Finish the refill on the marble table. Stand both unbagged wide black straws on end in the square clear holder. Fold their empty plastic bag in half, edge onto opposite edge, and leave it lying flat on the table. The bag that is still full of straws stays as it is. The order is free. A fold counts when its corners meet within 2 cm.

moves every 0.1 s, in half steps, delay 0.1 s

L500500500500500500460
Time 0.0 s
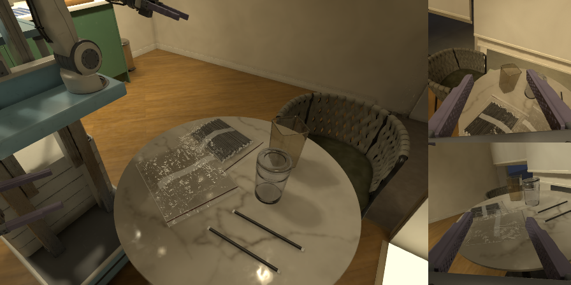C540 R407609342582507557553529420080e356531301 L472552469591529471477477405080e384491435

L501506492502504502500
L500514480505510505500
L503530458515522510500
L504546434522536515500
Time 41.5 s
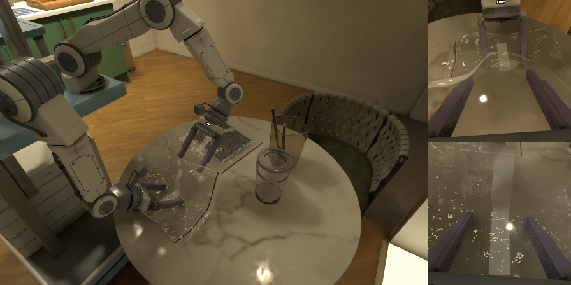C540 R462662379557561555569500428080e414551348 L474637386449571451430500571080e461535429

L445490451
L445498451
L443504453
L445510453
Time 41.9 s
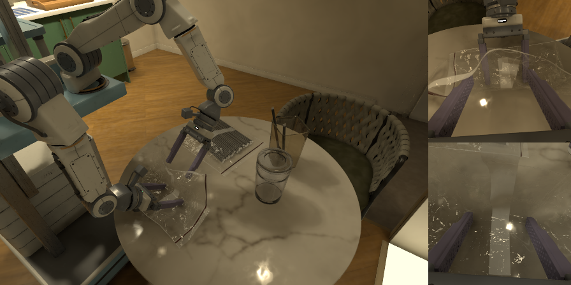C540 R462662379557561555569500428080e414551348 L466636379449571451430500572080e458531423

L449514458
R496502498 L454518462
R493498493 L461518469
R484490484 L471516476
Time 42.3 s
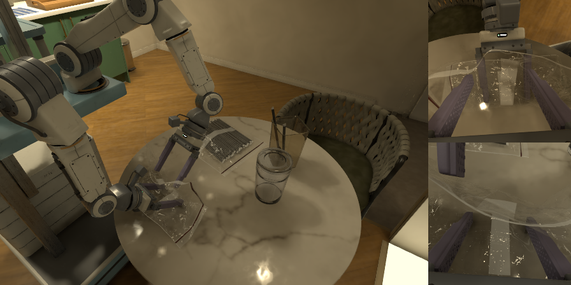C540 R462662379557561555569500428080e414551348 L458638373449571451430500572080e456530419

R475484475 L480514483
R462478463 L485510488
R451476454 L489508491
R442476443500500502500 L489508491
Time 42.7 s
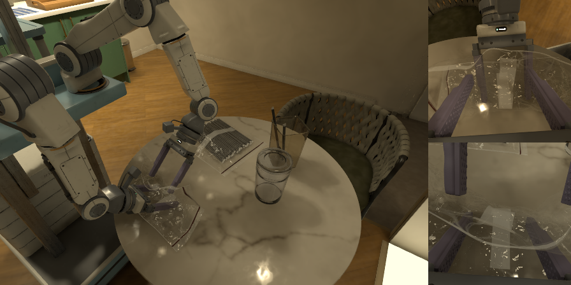C540 R457660374557562554569500428080e411547343 L456640370449571451430500572080e455531417

R437478436 L489510491
R434480428498498504500 L485516488
R433480423495498505500 L482522486498500502500
R435480420493500507500 L478530481496500503500
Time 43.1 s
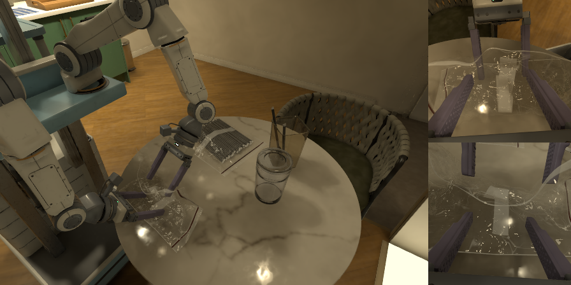C540 R447656364556563554570500428080e405543333 L453642369449570451430500572080e455532415

R441478418491500509500 L476536479495500505500
R459474421491500511500 L477544477495500505500
R479468423489500511500 L477548477493500505500
R503460428488500513500 L478552481493500505500
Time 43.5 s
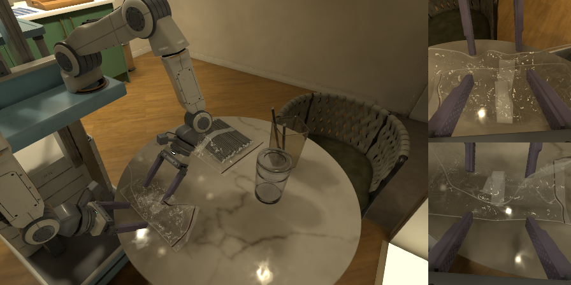C540 R440652352553568551570500428080e397536326 L450648365447568449430500572080e457538412

R520456432486500514500 L480554481493500507500
R530452433486500516500 L484552484493500507500
R534450434484500516500 L487548488493500507500
R536450436484500514500 L491542491493500505500
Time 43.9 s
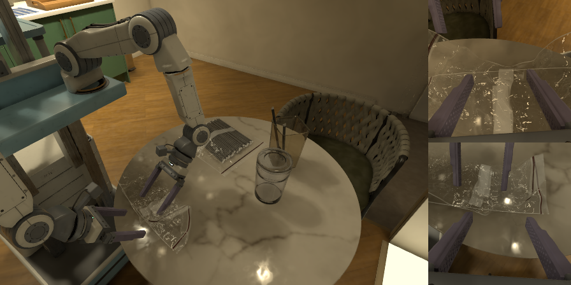C540 R443645341547575546570500428080e392528327 L447656363444564446430500572080e460547409

R533452440486500512500 L495536495
R528460451489500511500 L496528498
R521470462491500509500 L498520498
R513482477
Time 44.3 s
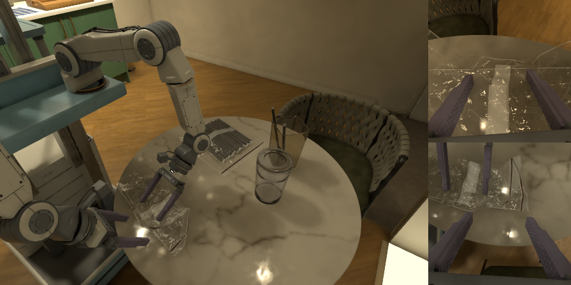C540 R448639333542581541570500428080e390524330 L446661362443561445430500572080e461552408

hold
hold
L500504500
hold
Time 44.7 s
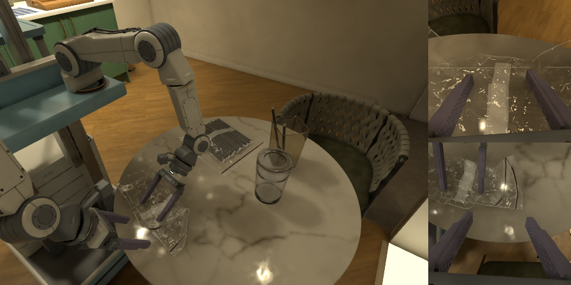C540 R449638331541582540570500428080e390524330 L446662362443561445430500572080e461553408

hold
hold
R502510498504502497460
R507522493507504493460
R512542485514508486460
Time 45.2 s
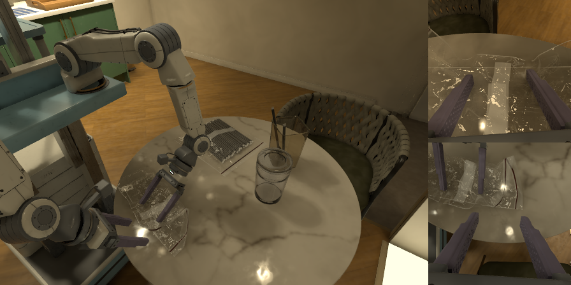C540 R449639331542581541569500428040e391525329 L446662362443561445430500572080e461553408

R517556480517510480500
R519568476521510476500
R523572477521510474500
R526568485521510476500
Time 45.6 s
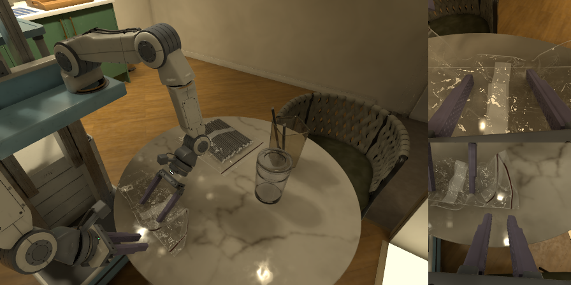C540 R452648328553571546566500425023e393537321 L446662362444561445430500572080e461553408

R529560497517508480500
R533550510514506484500
R536542518510502487500
R537532525507500491500
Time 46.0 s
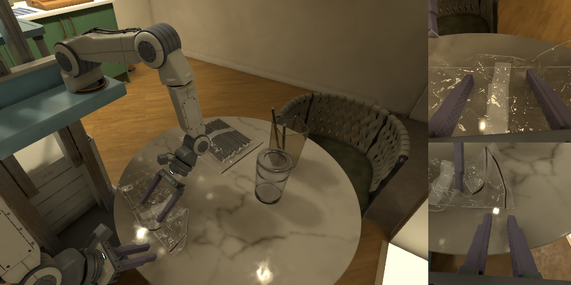C540 R456657329561562550563500423023e396550316 L446662362444561445430500572080e461553408

R537524527505500493500
R537516529
R537510531
R537506531
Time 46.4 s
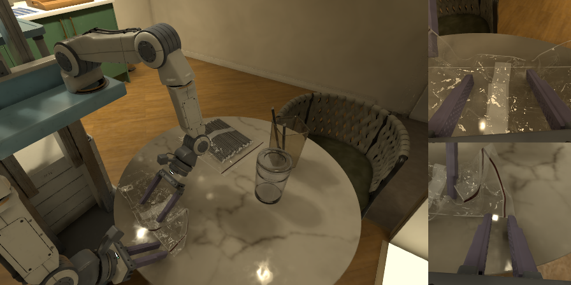C540 R463660333563559551563500423023e400555319 L446662362443561445430500572080e461553408

R533506528
R529510524
R522512517
R517512512
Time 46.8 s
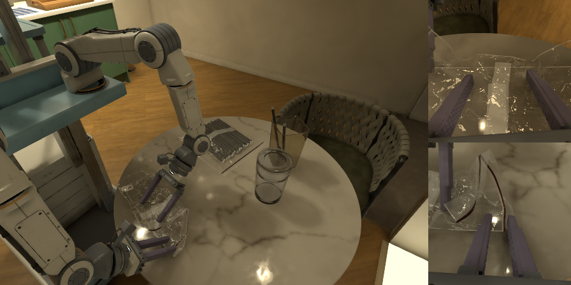C540 R467661337563559551563500423023e403557322 L446662362443561445430500572080e461553408

R509510507
R505506505
R502504502500500500497
R502502502500500500496
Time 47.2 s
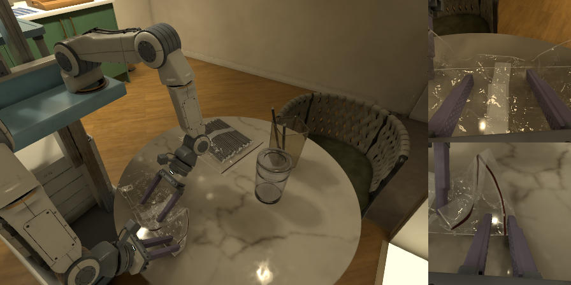C540 R468662337563559551563500423022e403558322 L446662362444562445430500572080e461553408

hold
R500502500500500500503
hold
R500502500
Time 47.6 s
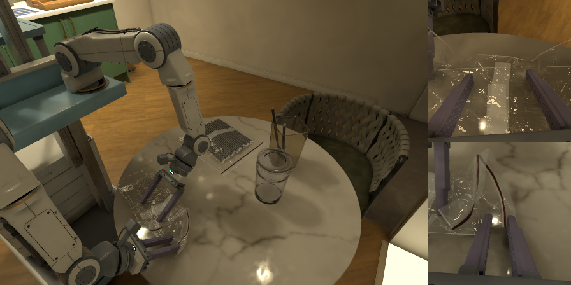C540 R468662338563558551563500423022e403558322 L446662362444561445430500572080e461553408

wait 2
L498498502
L498496500
L496492500502502500500
L495490495502504498500
L491492491502508498500
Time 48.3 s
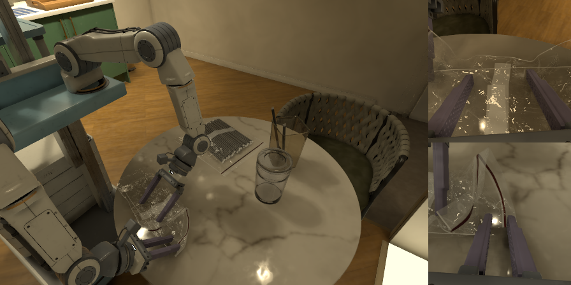C540 R468662338563558551563500423022e403558322 L446661362443562446431500572080e461552408

L487494488502512496500
L488498486502514496500
L487498488502512496500
hold
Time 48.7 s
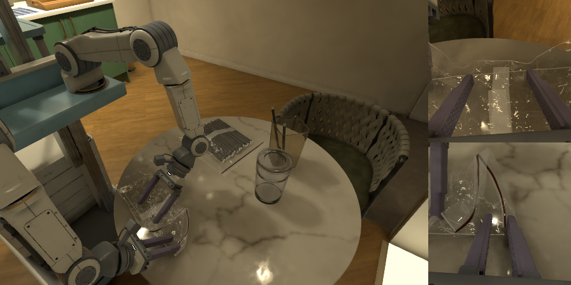C540 R468662338563558551563500423022e403558322 L444660360441564450436500576080e459551405

hold
hold
hold
R498498502500500502533
R496494503
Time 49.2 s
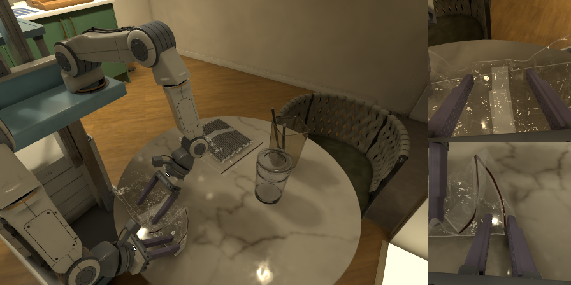C540 R468662338563558551563500423022e403558322 L444660360441564451436500577080e458551404

R489492511500496502500
R481492520500492500500
R477498523500488500500
R477502525500488500500 L500500498
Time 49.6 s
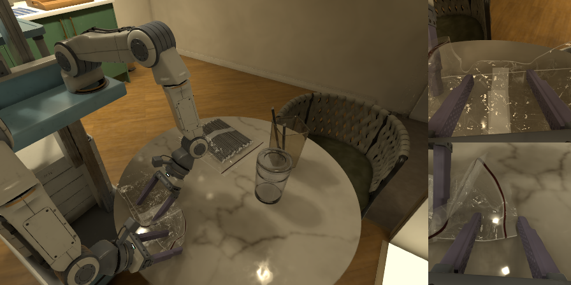C540 R467661339562559552565500424054e403556323 L443660360441564451437500577079e458551404

R481508520 L497500496
R488510513 L493498493502496498500
L485498490502494496500
L479496487505492495500
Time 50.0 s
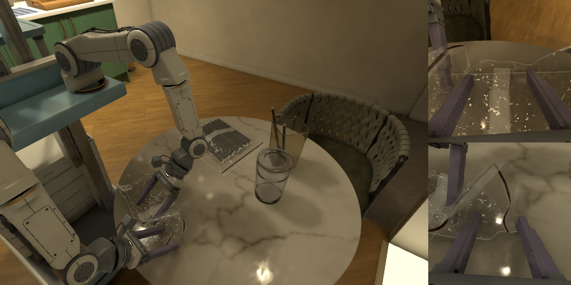C540 R464662341559559555568500427055e403557323 L443660359441565451436500577080e458550404

L475498487505490495500
L475498487505492495500
L475502487505494495500
L477504489505496495500
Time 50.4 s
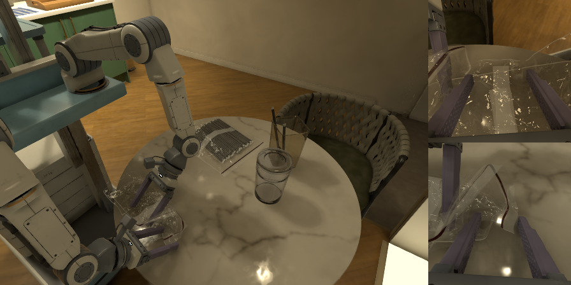C540 R464662342559559555568500427055e403557323 L439660357445567450433500574080e455547401

L481506490505498495500
L485506492505498495500
L491504495
hold
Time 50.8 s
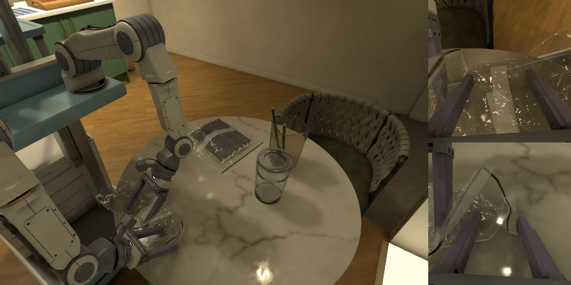C540 R464662342559559556568500427055e403557323 L436661356448570451431500573080e453545399

hold
hold
L504500502
L507500505500500502500
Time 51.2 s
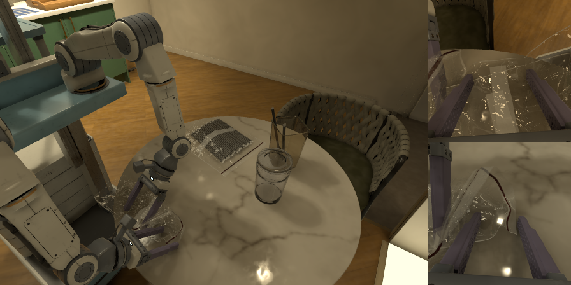C540 R464662342559559556568501427055e403557323 L436661356449571451431500573080e452545399

L517500510498500502500
L522500515
L528500519498500502500
L530498520498500504500
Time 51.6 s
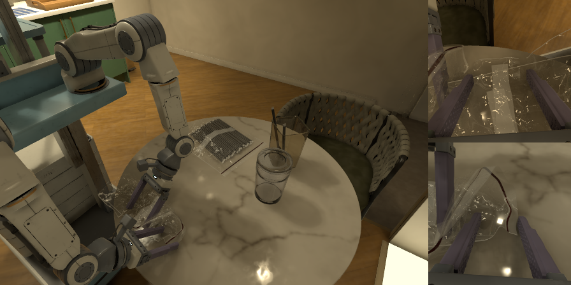C540 R464662342559559556568501427055e403557323 L439661358448570451431500573080e454546401

L528496519
L528490517498500504500
L524482515
L523476513
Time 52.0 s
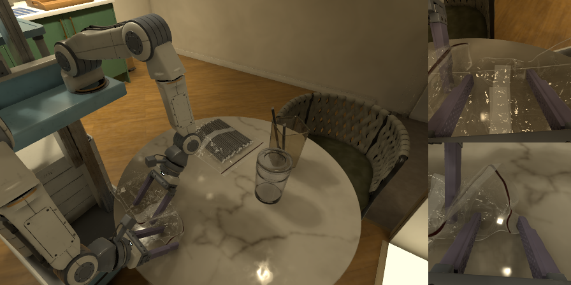C540 R464662342559559556568500427055e403557323 L443660360447568450431500573080e457547404

L519468510500500498500
L517464510
L513462512
L513462512502500498500
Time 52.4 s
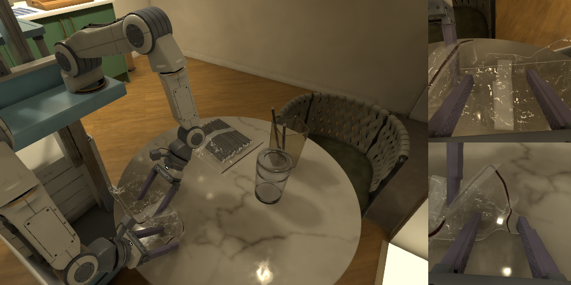C540 R464662342559559556568500427055e403557323 L446654362447569450431500573080e457542407

L509468509
L507474507
hold
hold
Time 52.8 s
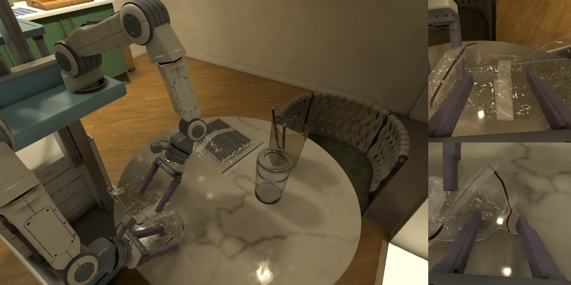C540 R464662342559559556568500427055e403557323 L447650363448569451431500573080e456538409

hold
hold
R500502498498500500523 L505498505
R504502497 L509498511502500498500
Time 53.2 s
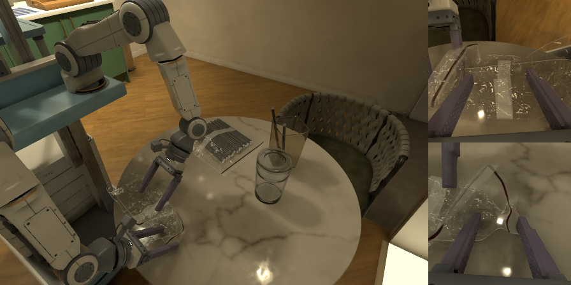C540 R464662342559559556568500427072e403557323 L447650363448569451431500573080e456538409

R509502493 L517496522505500495500
R513504490 L524494531507500493500
R519504492 L532494538507500491500
R523502497 L535492543507500491500
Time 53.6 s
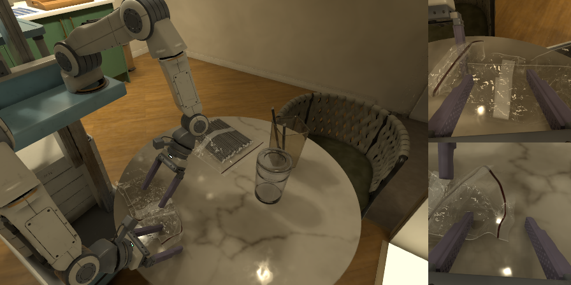C540 R466662341559559556568500427078e403558323 L450649367450572453431500573080e456536412

R528502501 L537494545509500491500
R532502506 L539496545511500489500
R534502506 L541500543512500487500
R532502506 L545504542514500486500
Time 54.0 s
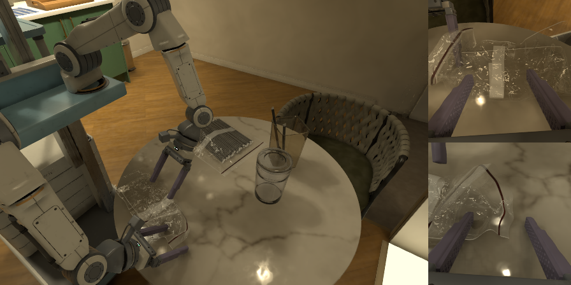C540 R470662341559559556568500427078e405559324 L456648374454577456431500573080e456533416

R528502505 L545508542514500486500
R522502505 L546508540514500486500
R514498502 L544510538514500486500
R508494497 L540514533514500486500
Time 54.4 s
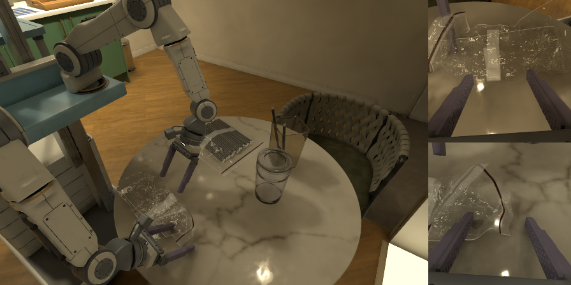C540 R474662342559559555568500427078e406560326 L464650381461584463431500573080e456532418

R504486486 L533520524514500488500
R501478476 L526524515512500487500
R496474463 L519528508509500489500
R490474452 L513528506509500489500
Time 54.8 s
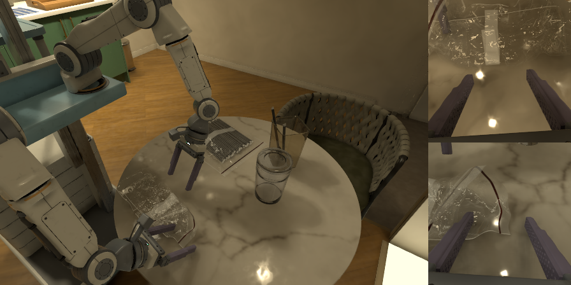C540 R474660339559559555568500427078e405559325 L468653384466588468431500573080e457533418

R476476447498500502500 L510526503
R460476445495500505500 L506520503507500495500
R446478447493500507500 L504512500
R437480452493500507500 L502506500
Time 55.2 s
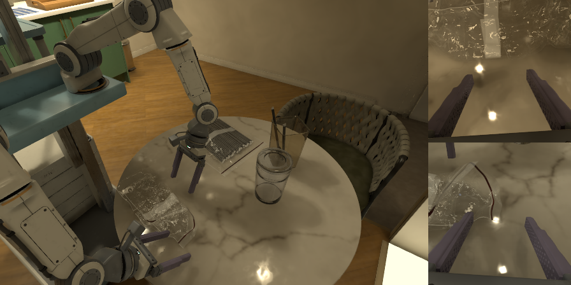C540 R469656331558561554568500427078e401555321 L469656384469590471431500573080e457534417

R431482470493500509500
R429484491491500511500
R425488519490500513500
R425492541488500513500
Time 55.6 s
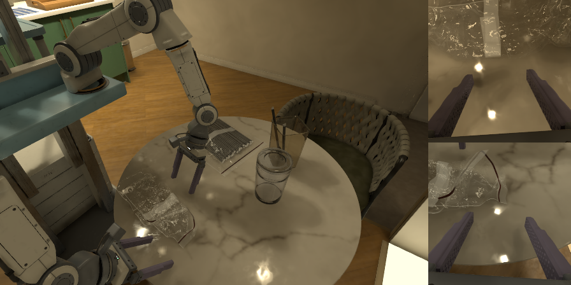C540 R458653328555566551568500427078e397547319 L469657384469591471431500573080e457534416

R425494557488498513500
R426496566488498513500
R431498568488498513500
R437502569488500513500
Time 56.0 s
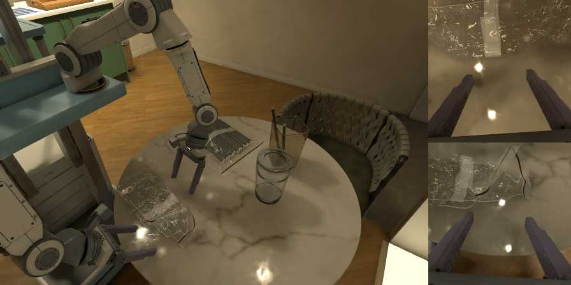C540 R447653337550573547568500427078e395537323 L469657384469591471431500573080e457534416

R447504570491500511500
R453506569491500509500
R463506558493500507500
R470506545495498507500
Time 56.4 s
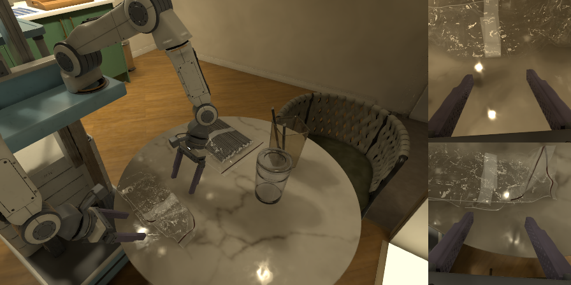C540 R439653348547577543568499427078e397532329 L469657384469591471431500573080e457534416

R483504526
hold
R497500506
hold
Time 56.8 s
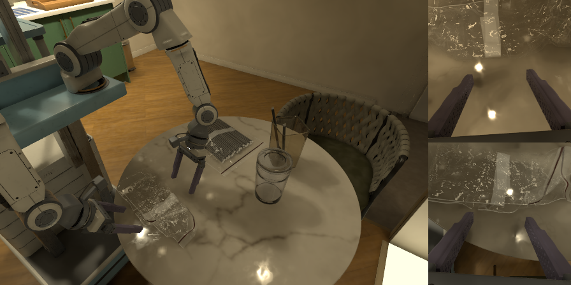C540 R437654351545579542569500427078e397531331 L469657384469591471431500573080e457534416

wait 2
R503502504500500500464 L500504500500500498500
R507506511 L498508498
R512510520498500502500 L497516496502500496500
R515514528 L495522491505500495500
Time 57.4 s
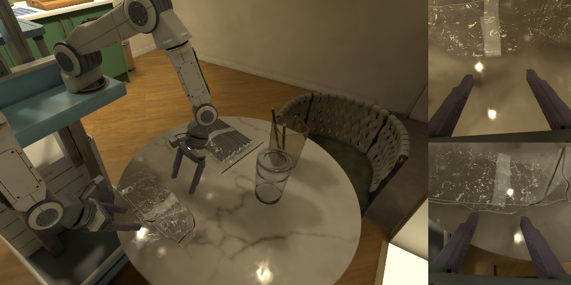C540 R438654352544579542569500427042e398532332 L469657384470591471431500573080e457535416

R518518530496500503500 L493526489505500495500
R518520530 L493524489505500495500
R515522526 L491520489
R512524520 L489514489
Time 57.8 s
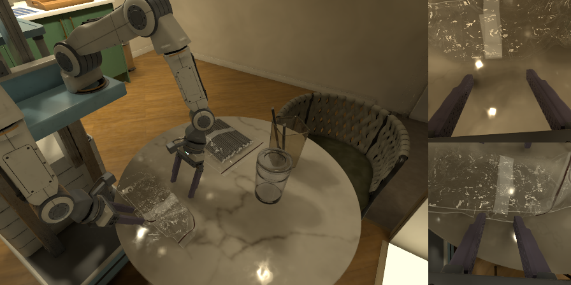C540 R440657356543581541569500427042e402534337 L468661382472592473431500573080e457536413

R507526511 L489510489
R505526507 L491506491
R502524504
R502518502
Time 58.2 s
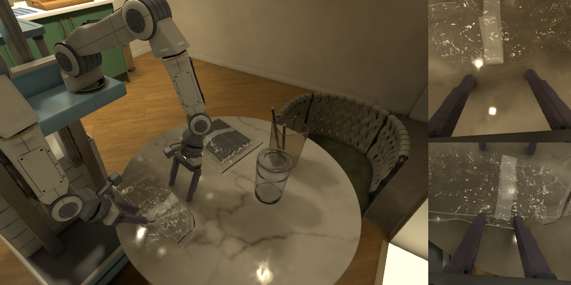C540 R442661358543581541569500427042e404537337 L467663381473593474431500573080e456537412

R504512502
R503506504
R507502507
R509502509
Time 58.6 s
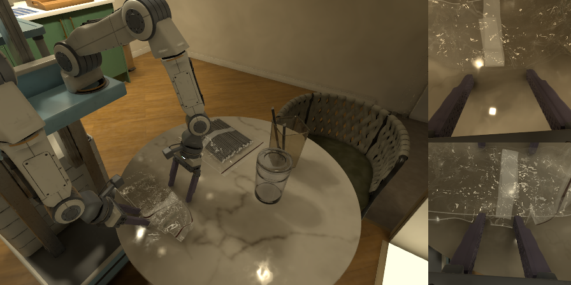C540 R442663359543581541569500427042e405538338 L467663381473593474431500573080e456537411

R511502509
R511502511
R511502511
R511500511
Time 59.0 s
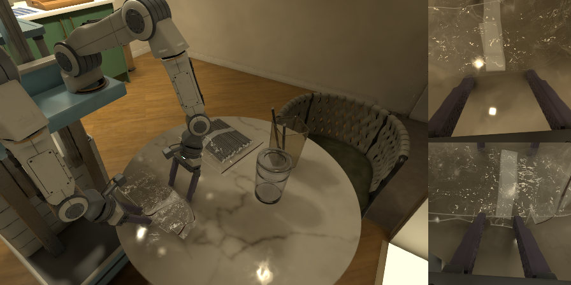C540 R444663360543581541569500427042e406539339 L467663381473593474431500573080e456537411

R511500509
R509500507
R507500505
hold
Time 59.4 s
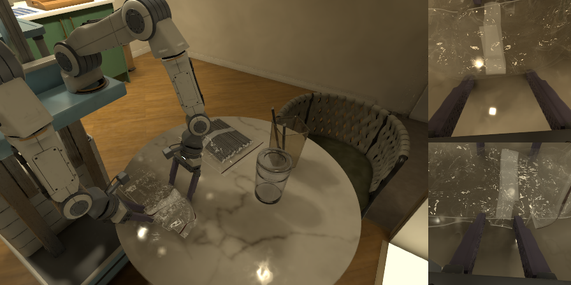C540 R445663362543581541569500427042e406539341 L467663381473593474431500573080e456537411

hold
hold
hold
R502496502
R502492502
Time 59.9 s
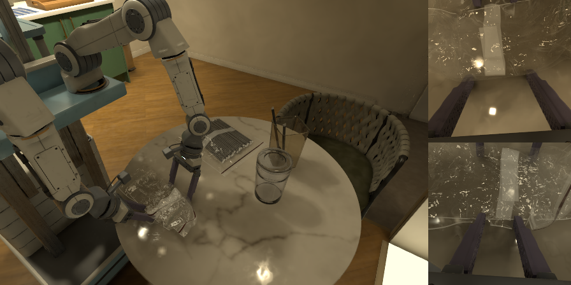C540 R445663362543581541569500427042e407539341 L467663381473593474431500573080e456537411

R505488507
R509486507
R515490512502500498500
R518494514504500497500
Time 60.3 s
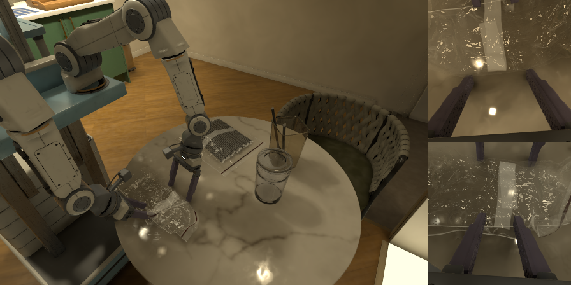C540 R447661363543581541569500427042e406537342 L467663381473593474431500573080e456537411

R517502512
R513508510
R509512507
R505512505500502498500
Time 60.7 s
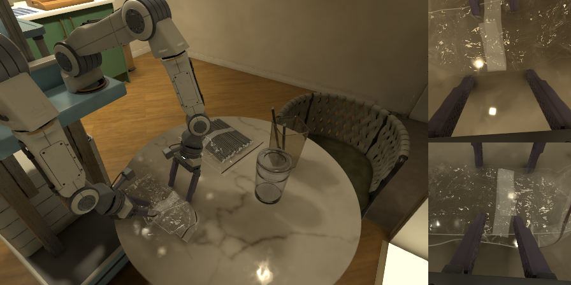C540 R449662365544579542569500427042e407539343 L467663381473593474431500573080e456537411

L502498502
L505494507
R500502500500500500500 L508482513
L510470519498500504500
